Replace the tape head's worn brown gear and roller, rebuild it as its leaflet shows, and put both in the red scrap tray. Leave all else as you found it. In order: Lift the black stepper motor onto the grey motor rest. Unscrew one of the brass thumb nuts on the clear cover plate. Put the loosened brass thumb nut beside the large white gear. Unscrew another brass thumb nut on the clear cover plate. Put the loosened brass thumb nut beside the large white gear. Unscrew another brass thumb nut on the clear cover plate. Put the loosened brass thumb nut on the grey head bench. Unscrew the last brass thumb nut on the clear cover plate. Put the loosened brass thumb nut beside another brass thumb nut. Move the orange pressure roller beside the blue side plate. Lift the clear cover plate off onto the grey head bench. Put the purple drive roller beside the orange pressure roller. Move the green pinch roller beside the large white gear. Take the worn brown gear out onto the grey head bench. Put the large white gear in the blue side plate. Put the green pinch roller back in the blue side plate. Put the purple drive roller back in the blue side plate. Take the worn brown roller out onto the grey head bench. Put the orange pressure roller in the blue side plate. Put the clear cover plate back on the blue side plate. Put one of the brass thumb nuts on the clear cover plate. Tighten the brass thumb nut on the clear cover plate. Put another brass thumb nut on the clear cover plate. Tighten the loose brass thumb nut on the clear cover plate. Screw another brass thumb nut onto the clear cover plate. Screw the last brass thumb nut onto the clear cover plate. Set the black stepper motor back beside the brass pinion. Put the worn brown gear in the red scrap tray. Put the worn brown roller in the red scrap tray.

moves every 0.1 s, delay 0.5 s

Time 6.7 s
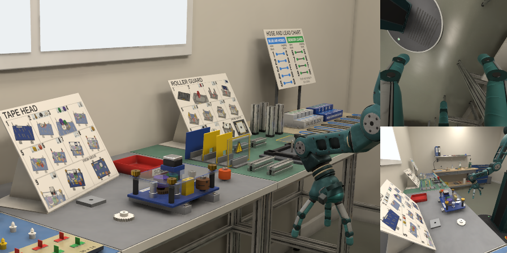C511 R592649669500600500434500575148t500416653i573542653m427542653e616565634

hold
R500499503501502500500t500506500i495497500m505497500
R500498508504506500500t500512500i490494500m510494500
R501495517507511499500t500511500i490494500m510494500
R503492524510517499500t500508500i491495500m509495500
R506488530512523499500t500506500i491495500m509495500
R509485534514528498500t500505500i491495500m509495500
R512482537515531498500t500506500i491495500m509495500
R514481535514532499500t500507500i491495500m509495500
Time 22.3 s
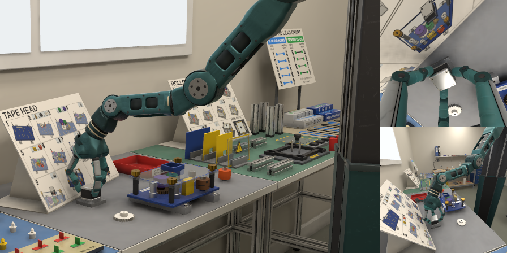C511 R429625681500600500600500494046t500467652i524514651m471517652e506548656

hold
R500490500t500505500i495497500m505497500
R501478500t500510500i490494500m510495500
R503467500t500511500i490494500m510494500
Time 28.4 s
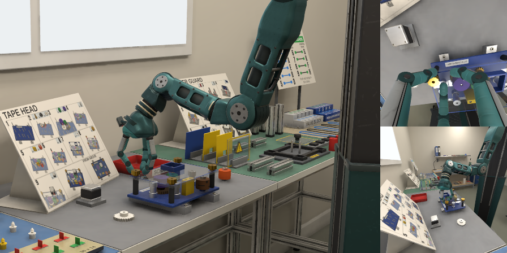C511 R463611684499600500597501524031t500475652i521512652m480511652e535563651

R481500506t500501500
R478500504t500498500
R476500498i497498500
R483500495i494497499
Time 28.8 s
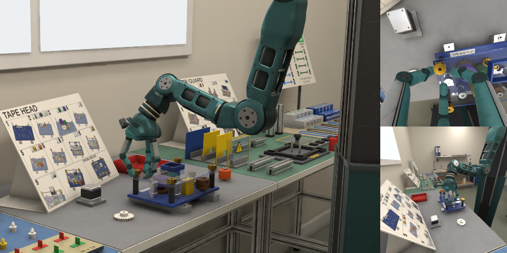C511 R466611676500600500597500524033t500473653i521512652m479512653e539565647

Ri492495498
Ri493496498
R501500499i494496498
Ri493496498
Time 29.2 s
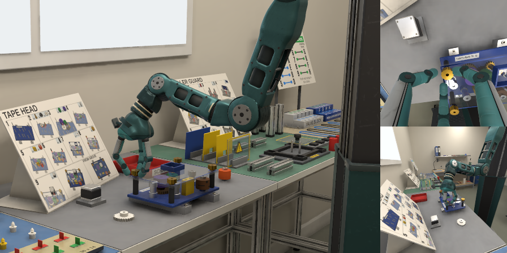C511 R459610677500600500597500524035t500477652i526515653m479512653e533563649

R501500500
R501500507
R502499514i495497498
R508499515
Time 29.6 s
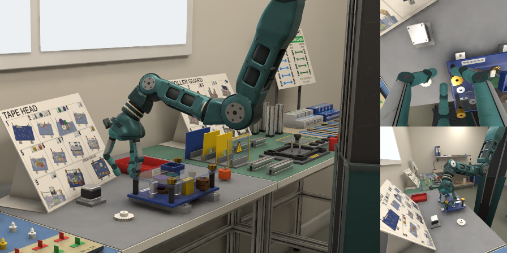C511 R455610675500600500597500524034t500475652i523514653m479512653e530562650

R514500513i502501500
R515501518i504502501
R512500522
R511499513m506496498
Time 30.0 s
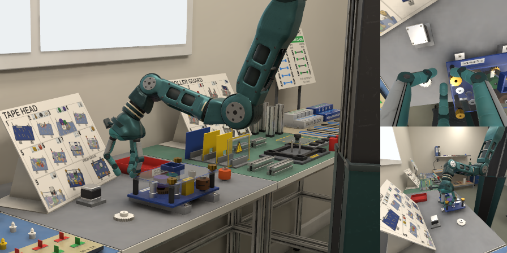C511 R455611677500600500597500525031t500475652i520511653m479512653e530562650

R512499500m507496497
R509501487
R505500480m500500499
R508500478m499501500
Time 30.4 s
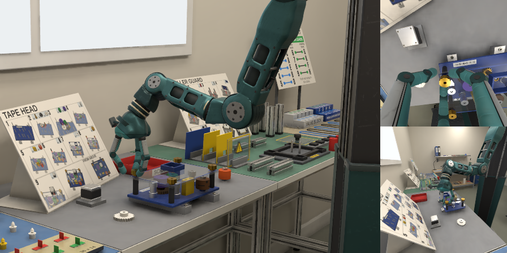C511 R459610682500600499597500524034t500475652i519511652m474515654e531562652

R513501478t500504499m499501501
R506501483t500507498
R494500489t500509498
R484500499
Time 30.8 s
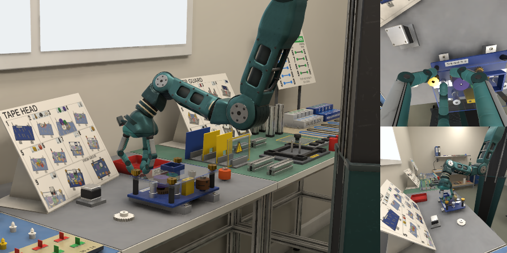C511 R463610684499600500597501524031t500475652i520512652m480512652e535563651

R481500506t500501500
R477500504t500498500
R475500499
R484500503i494497498
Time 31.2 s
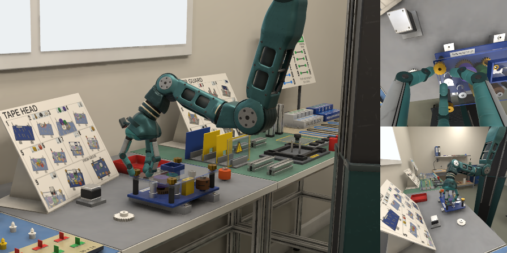C511 R466610676500600500597500524033t500473653i521512652m479512652e539565647

R495500511i493496498
R507499515
R514499514i499500500
R515500518i501500500
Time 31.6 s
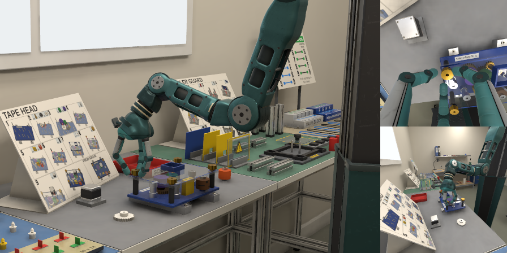C511 R459610677500600500597500524035t500477652i526515654m479512653e533563649

R512500521
R511500513m507496498
R512500500m508495497
R510500486m503498498
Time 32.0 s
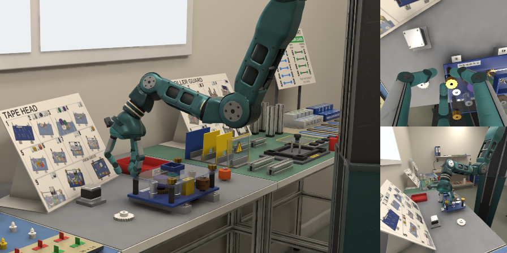C511 R455610679500600500597500524032t500475652i520512652m478513653e530562652

R505499480m499500500
R508500478
R513501478t500504499
R506501483t500508498
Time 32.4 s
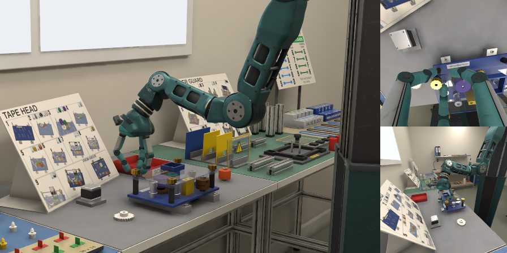C511 R461610686499600500597501524033t500475652i521512652m477513653e532562653

R493500489t500509498
R484500499t500505499
R481500506t500500501
R478500504
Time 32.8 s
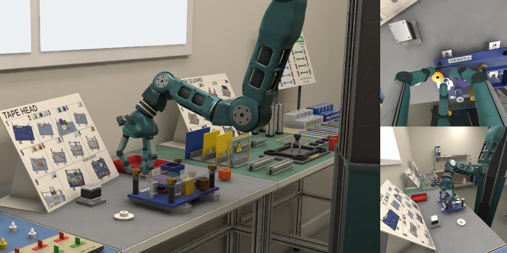C511 R464610680499600500597501524035t500469654i521512652m479512652e536564649

R475500499t500498500
R483500503i494497499
R495500511i492496498
R508499515i496498499
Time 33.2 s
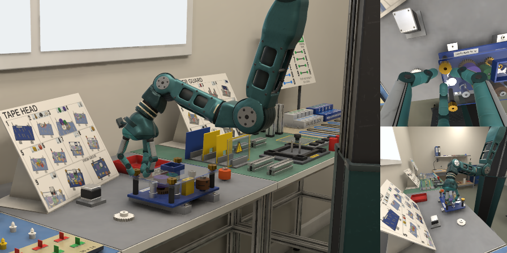C511 R463610675500600500597500524031t500478652i521512652m479512652e536564648

R515499514i499500500
R515500518i501501500
R511500521m504498499
R510500513m506496498
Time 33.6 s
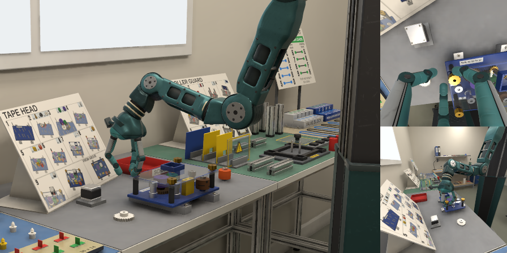C511 R455610677500600500597500524033t500476652i523513653m479512652e530562651

R512500498m507496498
R510500486m503498499
R505500480m500500501
R508500479
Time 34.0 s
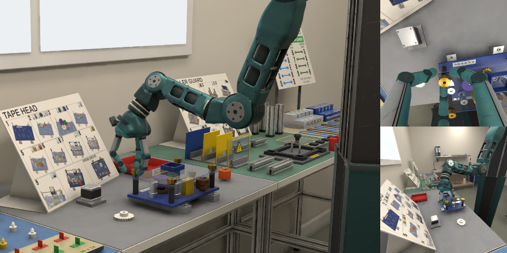C511 R459610682500600500597500524035t500476652i520512652m474515654e531562652

R513501479
R505501485t500507499m499500500
R492501491t500508498
R484500499t500503499
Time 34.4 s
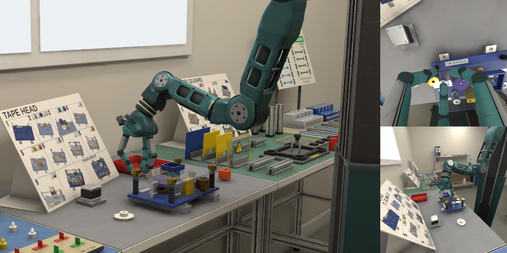C511 R463610684500600500597500524031t500475652i521512652m480511652e535563651

R481500505t500499500
R478500504
R477500498i496498499
R485500501i494497499
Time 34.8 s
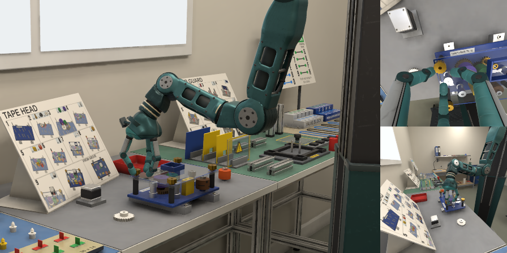C511 R466610676500600500597500524033t500474653i521512652m479512653e539565647

R497500508i493496498
R512500510i497498499
R521501506i499500500
R517501503i501501500
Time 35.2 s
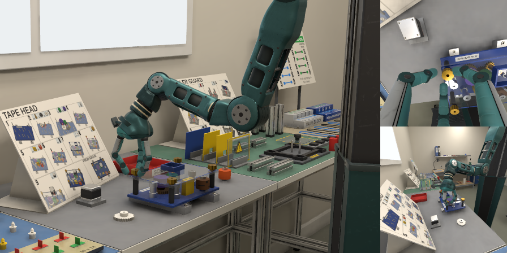C511 R459610677500600500597500524035t500476652i526515653m479512653e533563649

hold
hold
hold
hold
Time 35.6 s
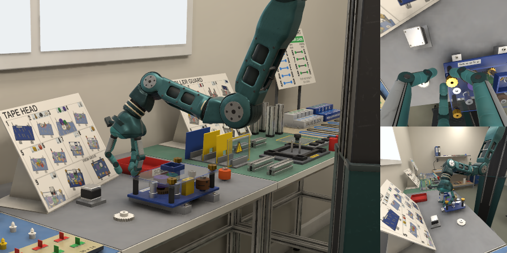C511 R456610679500600500597500524031t500476652i520511652m479512653e531562651

Rt500503500i498499500m503498499
Rt500508500i494496500m508495499
Rt500507500i495497500m505497500
Rt500504498i495497498m506497498
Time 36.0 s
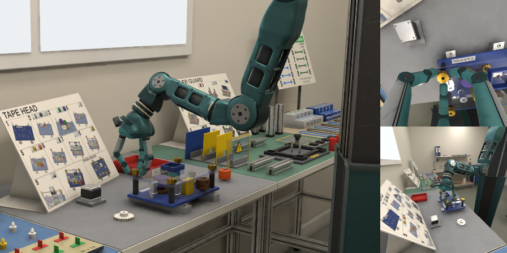C511 R461610680500600500597500524032t500476652i521512652m479512653e534563650

Rt500507496i492495496m510494495
Rt500508496i490495495m511494494
hold
R500498500t500507497i492495496
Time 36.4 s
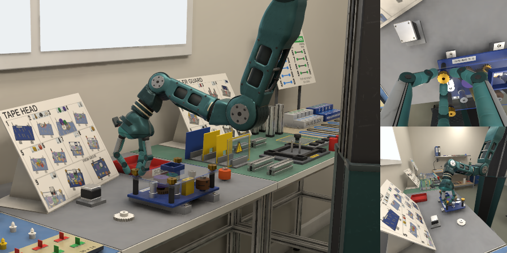C511 R461610680500600500597500524026t500479652i519511652m482510652e534563650

R500497500
R500496500
R500497500
R500498500
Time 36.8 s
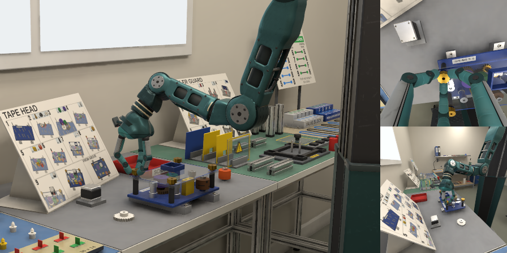C511 R460610680500600500597500524020t500481652i516509652m484509652e534563650

hold
hold
R500490500
R499481499
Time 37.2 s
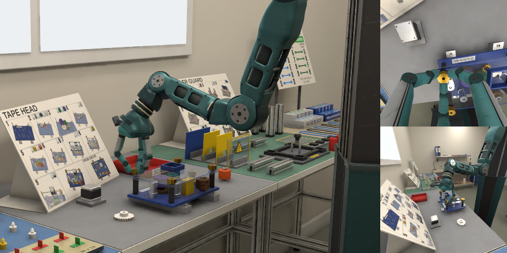C511 R461609680500600500597500524020t500481652i516509652m485509652e534563650

R496477496500499500500
R493482492500498500500
R487497487500493500500
R483513482500489500500
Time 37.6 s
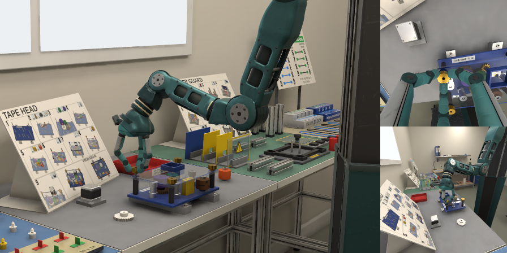C511 R461608680500600500597500524020t500481652i516509652m485509652e533563650

R482525481500488500500
R484529484500490500500t500508496i491494495m510493494
R489528488500493500500t500510496i489493494m512492493
R493525492500496500500t500511495i488492493m513491492
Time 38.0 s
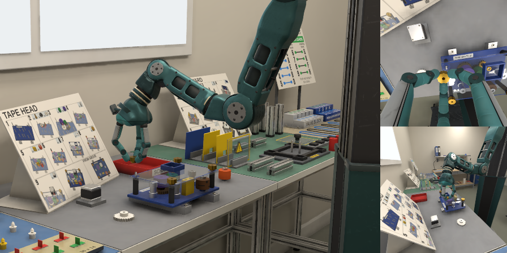C511 R459600677499600500596501527020t500481652i516509652m485509652e531562651

R496522495i488492493m513491492
R497522497500499501500i488492493m513491492
R498522498i488492493m513491493
R499522499t500509495i490493494m511492493
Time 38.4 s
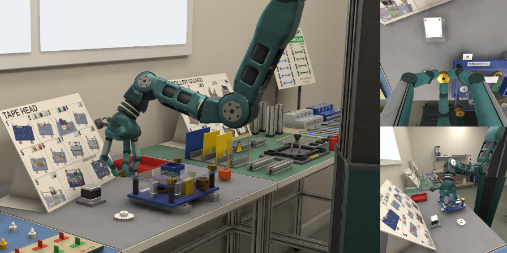C511 R452611670500600500591500541020t500481652i516509651m485509651e528561650

R499521500t500511495i488492493m513491493
R500521500t500509496i491493495m510492494
R500517500t500510496i489492494m512491493
R501512500t500509496i491493495m510492494
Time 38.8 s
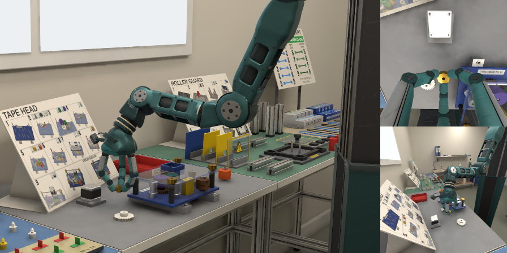C511 R450621668500600500590500544019t500481652i515509651m485509651e527561649

R500506500t500507497i493494496m508493495
Ri493494496m508493495
Rt500508497i492494496m509493495
Rt500507497i493494496m508493495
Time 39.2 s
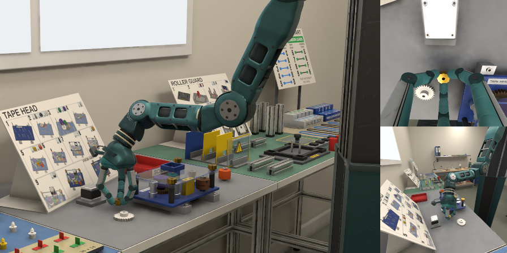C511 R450630668500600500590500544019t500481652i515509651m485509651e526561650

Rt500505498i495495497m506495497
Rt500502499i498498499m502498499
Rt500499500i501500500m499500500
Rt500499500
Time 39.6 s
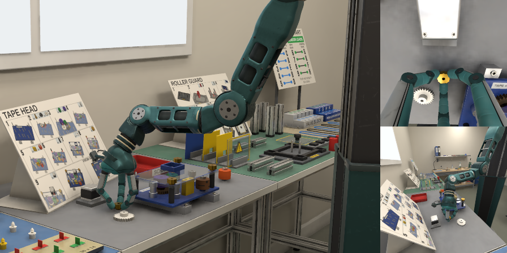C511 R450632668500600500590500544020t500481652i516509651m484509651e525560650

Rt500498500i502501500m499501500
Rt500498500i502501500m498501500
Rt500496500i503502500m497502500
Rm496502500
Rt500497500i503502500
Ri503501501m497502501
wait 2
R500490500i499499500m502499500
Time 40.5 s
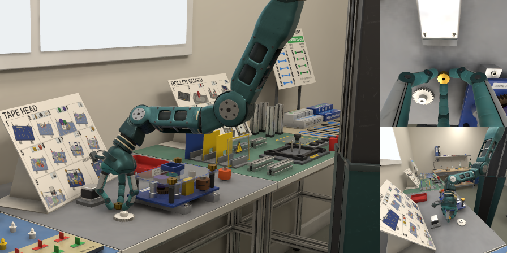C511 R450632668500600500590500544028t500477652i519511651m481511652e525560650

R500479500t500505498i493496497m507496497
R501467500t500501500i499499499m502499499
R503460499t500504499i494497498m506497498
R508456498t500498502i503502502m497502502
R516458496500498499500t500501500i498499500m502499500
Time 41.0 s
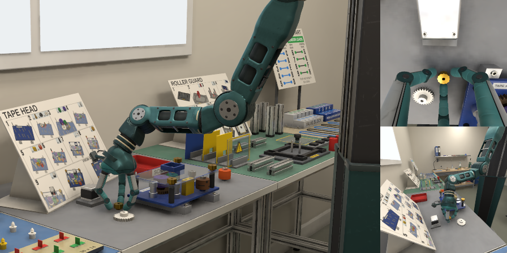C511 R450632668500600500590500544034t500474652i522513652m478513652e525560650

R529464493500495499500t500498501i504502502m496502502
R541469491499492499500
R549475490499491499500
R550479489500491499500
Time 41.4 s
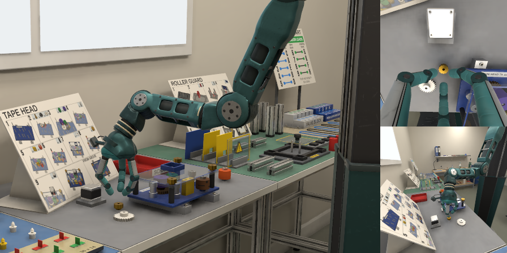C511 R450619668499600500590500544026t500477651i518511651m482510651e527561649

R547487489500491499500
R540496491499492499500
R529509494499495499500
R519520496
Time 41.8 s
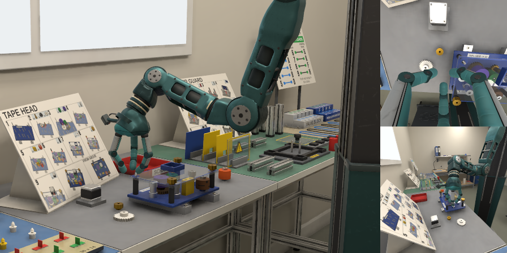C511 R461604665499600500587500550030t500476652i520512652m480511652e535564647

R510526497500499499500
R504526499
R501521500
R500514500
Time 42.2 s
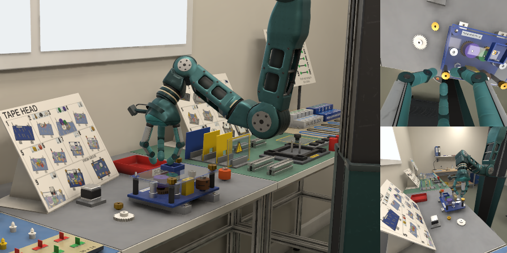C511 R481598662499600500580501560032t500476652i521512653m479512653e547566642

R500507500
hold
hold
R510500496
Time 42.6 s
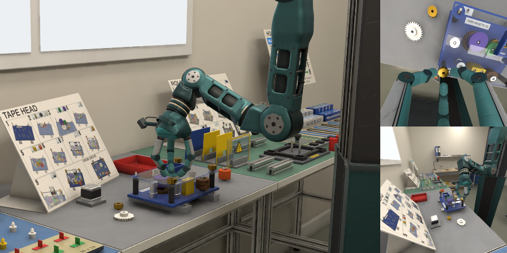C511 R486607661500600500579500562032t500476652i521512653m479512653e554567638

R519500492
R514500491
R502499493
R490500497
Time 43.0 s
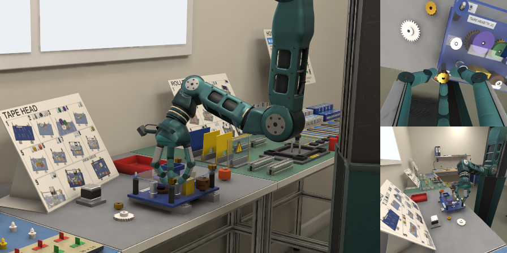C511 R486611661500600500579500562032t500476652i521512653m479512653e555567638

R482500500
R478500495
R477500490i497498499
R483500497i493496498
